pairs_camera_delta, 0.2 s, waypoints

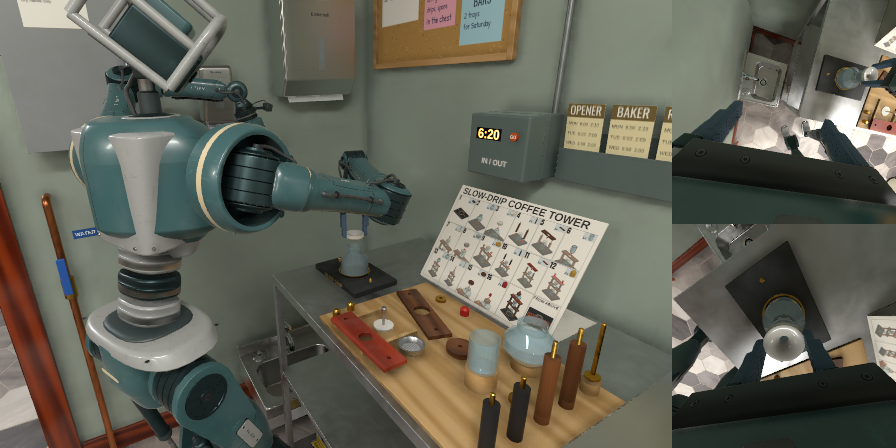R 54 24 1184, 2 94 34, 97 -10 22, 52. L -232 -217 1284, 32 86 39, 50 20 -84, 110. Base. Camera 566, -2 -94 -33

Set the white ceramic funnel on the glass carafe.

R: position x=-1 y=+9 z=+4 rotation rx=+0.3 ry=-0.1 rz=+0.0 grip=-9 | L: position x=+0 y=+0 z=+0 | base forward=+0 left=+0 turn_left=+0.0
